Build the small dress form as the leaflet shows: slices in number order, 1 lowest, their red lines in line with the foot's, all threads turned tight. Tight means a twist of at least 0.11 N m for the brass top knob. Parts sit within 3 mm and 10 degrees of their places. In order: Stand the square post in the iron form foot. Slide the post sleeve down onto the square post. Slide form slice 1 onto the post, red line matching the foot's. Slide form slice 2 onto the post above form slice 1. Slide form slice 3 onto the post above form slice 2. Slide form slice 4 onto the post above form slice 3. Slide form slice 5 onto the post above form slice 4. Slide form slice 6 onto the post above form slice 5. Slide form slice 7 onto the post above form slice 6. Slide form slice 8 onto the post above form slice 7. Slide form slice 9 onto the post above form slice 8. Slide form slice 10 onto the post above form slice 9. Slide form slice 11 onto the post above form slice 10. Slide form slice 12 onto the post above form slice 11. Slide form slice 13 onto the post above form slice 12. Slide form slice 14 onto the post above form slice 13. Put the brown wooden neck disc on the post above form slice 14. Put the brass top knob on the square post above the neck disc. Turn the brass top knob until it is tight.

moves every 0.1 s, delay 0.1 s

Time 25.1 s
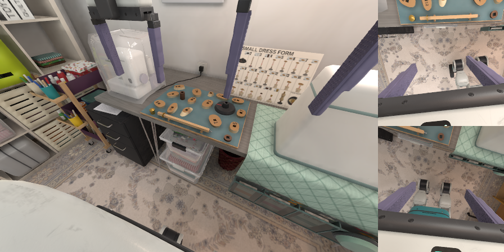C545 R534533297500600500594500466128e586480245 L463540338500600500594500466128e406489294

hold
R500498500 L500498500
R500494500e500494500 L500494500e500494500
R500488500e500487500 L500488500e500487500
R500483500e500482500 L500483500e500482500
R500478500e500480500 L500478500e501480500
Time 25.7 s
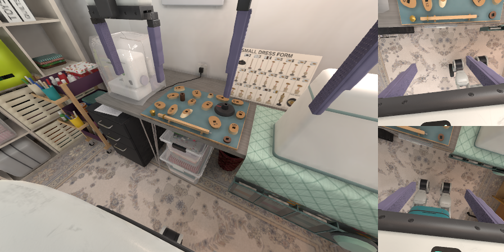C545 R534532297500600500594500466128e586480245 L463540338500600500594500466128e406489294

R500475500e499479500 L500475500e501478500
R500476500e499479500 L500476500e501478500
R500479500e500479500 L500479500e500479500
R500479500e500479500 L500479500e500479500
R500479500e500479500 L500479500e500479500
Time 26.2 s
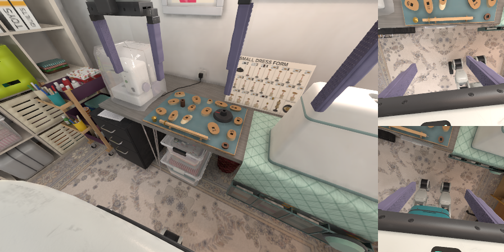C545 R534531297500600500594500466128e586480245 L463538338500600500594500466128e406489294

R500479500e500479500 L500479500e500479500
R500480500e500479500 L500480500e500479500
R500480500e500480500 L500480500e500479500
R500481500e500480500 L500480500e500480500
R500481500e500480500 L500481500e500481500
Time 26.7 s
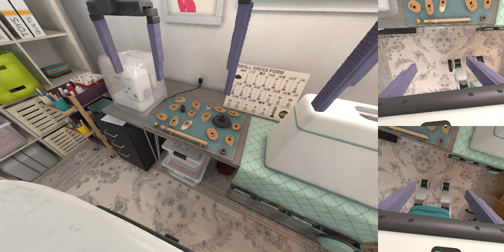C545 R534531297500600500594500466128e586480245 L464538338500600500594500466128e406489294

R500481500e500480500 L500481500e500481500
R500481500e500481500 L500481500e500481500
R500481500e500481500 L500481500e500481500
R500481500e500481500 L500481500e500481500
R500484500e501481500 L500484500e499482500
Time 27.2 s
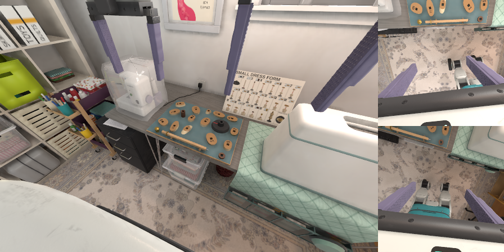C545 R534531297500600500594500466128e586481245 L464538338500600500594500466128e406490294

R500489500e502484501 L500489500e498485501
Re502492501 Le498492501
hold
L500500500
hold
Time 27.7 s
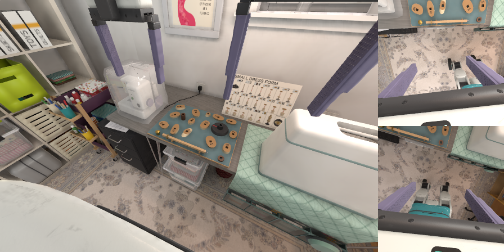C545 R534533297500600500594500466128e587480245 L463541338500600500594500466128e405490294

hold
hold
B500500505
B500500515
B500500526
L498500500 B500500538
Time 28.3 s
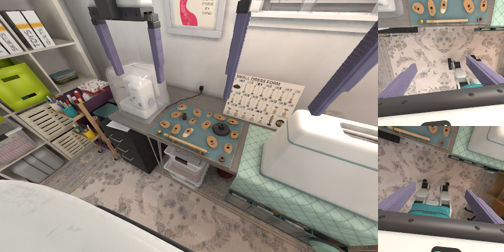C545 R534533297500600500594500466128e586480246 L463540338500600500594500466128e404489293

R499499500 B500500548
B500500557
R499500500 B500500564
B500500570
L499500500 B500500573
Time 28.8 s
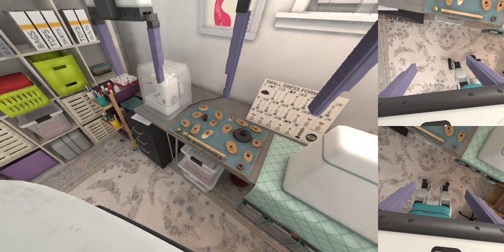C545 R534533297500600500594500466128e586480245 L463540338500600500594500466128e405490294

B500500575
B500500574
B500500572
B500500568
B500500562
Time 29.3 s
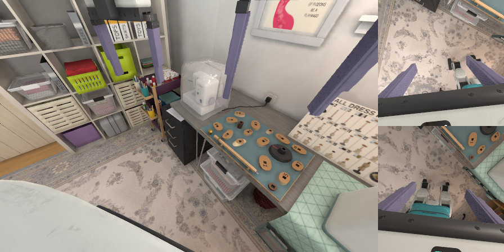C545 R534533297500600500594500466128e586480245 L463540338500600500594500466128e405490294

B500500553
B500500544
L501499500 B500500534
B500500523
L502500500 B500500511
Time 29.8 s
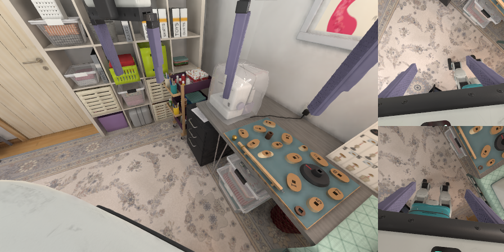C545 R534533297500600500594500466128e586480245 L463540338500600500594500466128e405490294

R501500500 B504500502
B514500499
B526500499
B538500500
B547500500
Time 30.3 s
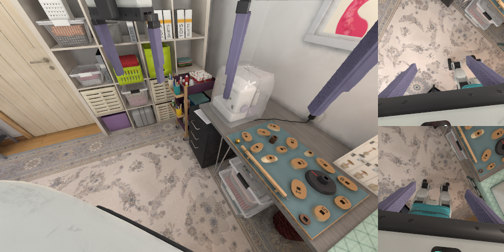C545 R534533297500600500594500466128e587480248 L464540339500600500594500466128e406490297

B555500500
B560500499
B562500499
B562500499
B560500500
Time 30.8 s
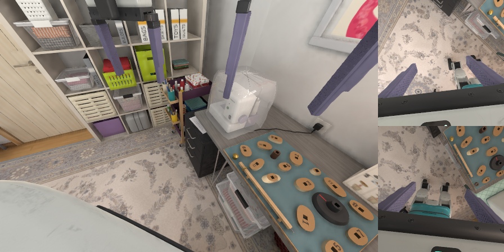C545 R534533297500600500594500466128e588480248 L463540339500600500594500466128e407489297

B555500500
B547500500
B538500499
B527500500
R500499498 B515500500
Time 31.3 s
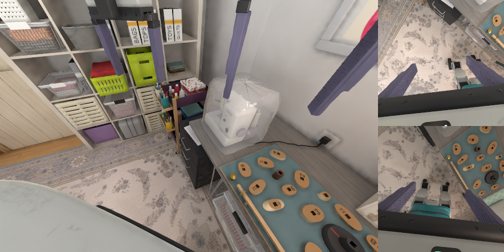C545 R534533297500600500594500466128e587480246 L463540338500600499594500466128e406489295

B505500499
B500500495
B499500489
B500500481
B500500474
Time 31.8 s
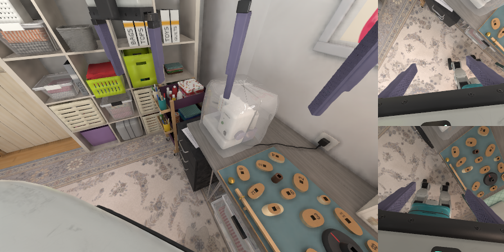C545 R534533297500600500594500466128e587480244 L463540339500600500594500466128e406489295

L501500500 B500500468
B501500463
L501500500 B501500457
R501500500 B500500451
L501500500 B500500445
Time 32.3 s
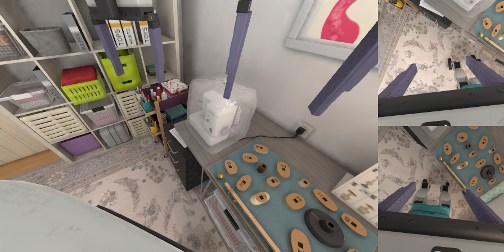C545 R534533297500600500594500466128e587480245 L464540339500600500594500466128e406489294

B500500440
B500500436
B500500432
B500500429
B500500426
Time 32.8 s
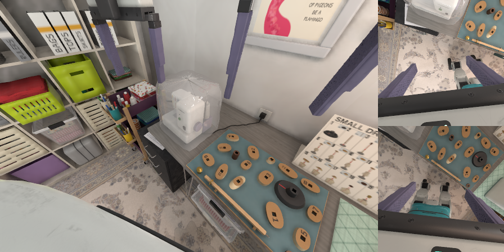C545 R534533297500600500594500466128e588480242 L464540339500600499594500466128e408489296

B500500423
L501500500 B500500420
B500500419
B500500419
B500500418
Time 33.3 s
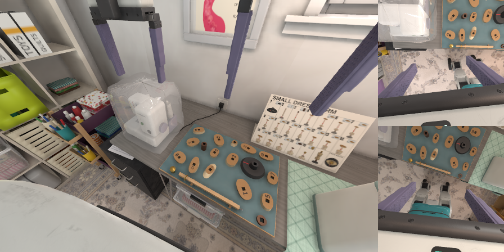C545 R534533297500600500594500466128e588480242 L464540339500600499594500466128e409489297

B500500418
B500500419
B500500420
B500500422
B500500425
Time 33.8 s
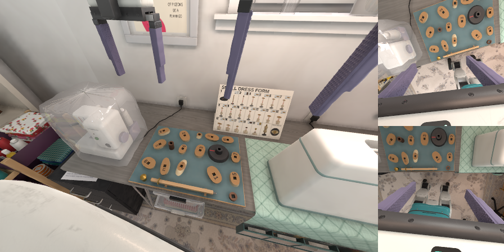C545 R534533297500600500594500466128e588480242 L464540339500600499594500466128e409489297

B500500427
B500500431
B500500435
R500500500 L499500500 B500500439
B500500443
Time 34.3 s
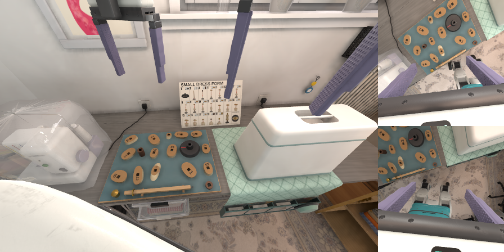C545 R534533297500600500594500466128e587480243 L464540339500600499594500466128e408489296

B500500449
B500500455
B500500461
L499500500 B500500466
B500500472
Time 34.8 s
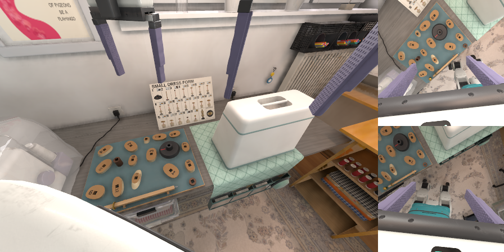C545 R534533297500600500594500466128e587480244 L464540339500600500594500466128e407489295

R499500500 B500500479
B500500486
L499500500 B500500493
hold
hold
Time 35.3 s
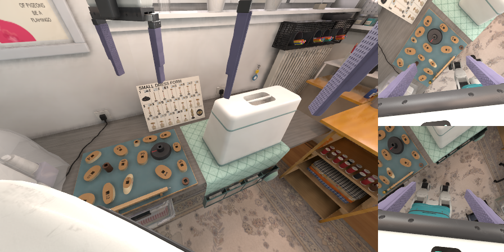C545 R534533297500600500594500466128e587480245 L464540339500600500594500466128e406489294

hold
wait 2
L499500500
L498501501500498500500
L496502503501497499500
L494504504501495499500e494500495
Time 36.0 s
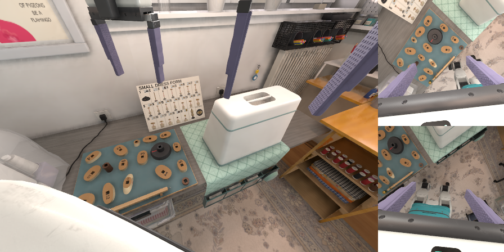C545 R534533297500600500594500466128e587480245 L463540339500600500594500467128e405489294

L491505504501493499500e493499493
L490505505502492498500e491500492
L487507506503491498500e488501492
L486509507503489498500e487502491
L484511507502488497500e486503490
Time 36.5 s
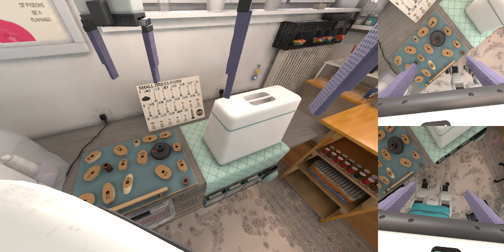C545 R534533297500600500594500466128e587480245 L457544342503600504598498482128e399490289

L483513507502487496500e485504488
L482515507502486495500e483505487
L481517506502485494500e482506487
L482519505501484494500e481508486
L483522503500483493500e482511486
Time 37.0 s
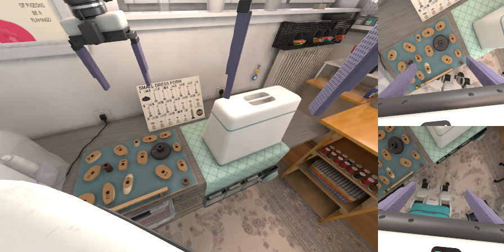C545 R534533297500600500594500466128e587480245 L447553345511599510599488509128e390494282

L485525502500483492500e481513485
L486527500499484491500e480515485
L487530497498485491500e480517486
L488533493497486492500e480521487
L491536489495488492500e481524489
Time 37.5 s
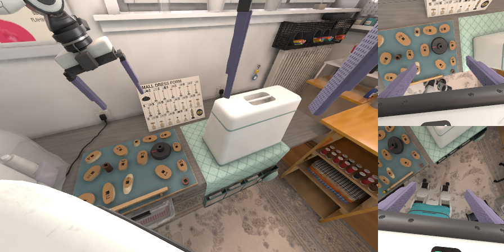C545 R534533297500600500594500466128e587480245 L439568345524596513588473540128e379503274

L495539486494490492500e483526491
L500541482493493493500e485528493
L504542478493496494500e487531495
L506543474492501494500e490534499
L508544470490506495500e493537504
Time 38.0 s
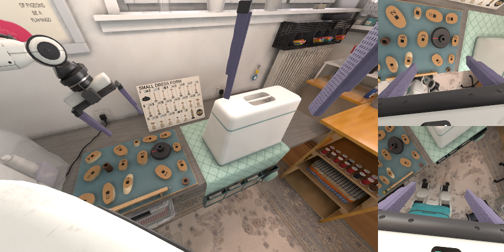C545 R534533297500600500594500466128e587480245 L439590335536593505577467555128e371520271

L512544466490511497500e496540508
L516542463491515498500e498540510
L520538462491517498500
L523534460491519498500
L524532459492521498500e511533520
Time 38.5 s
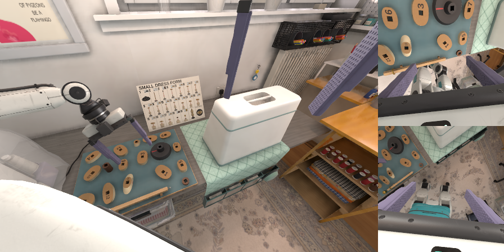C545 R534533297500600500594500466128e587480245 L447611318540590482586470542128e370537275

L524528460493523498500e514528522
L522523462495524499500e517523524
L518520462495525500500e519522524
L514517464496525501500e522516526
L509516468497525502500e523512526
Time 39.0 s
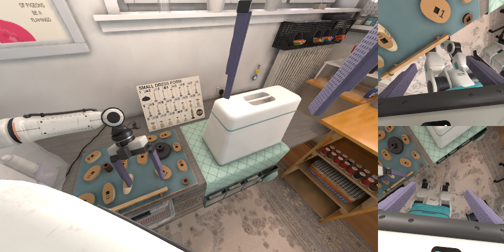C545 R534533297500600500594500466128e587480245 L460627294525584453596471499128e381554291

L503513472499526503500e524509525
L498511475499526503500e525505524
L494510481500525504500e525501523
L490509486501524505500e525498522
L487507490501523506500e525495521
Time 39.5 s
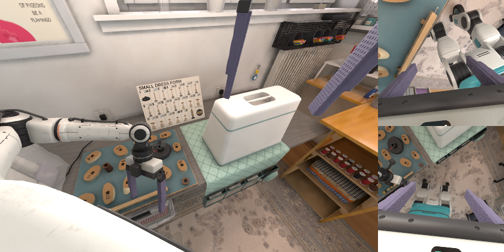C545 R534533297500600500594500466128e587480245 L460634280494584446585477454128e394556304

L484505495501521506500e524492519
L483504500501520506500e523491517
L482503503502519507500e522492515
L482501505502517507500e520490513
L482500507502515507500e518490511
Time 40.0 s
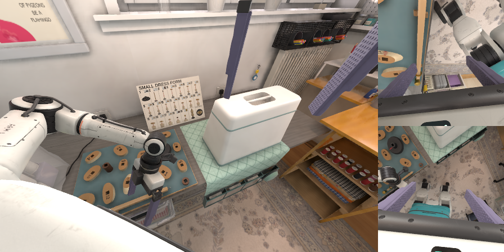C545 R534533297500600500594500466128e587480245 L452636279466583456565486425128e405552312

L483499509502514507500e517490510
L485498509502512506500e515491508
L487497509502510505500e512491506
L488497509502509505500e511493505
L490498507502507504500e509494504
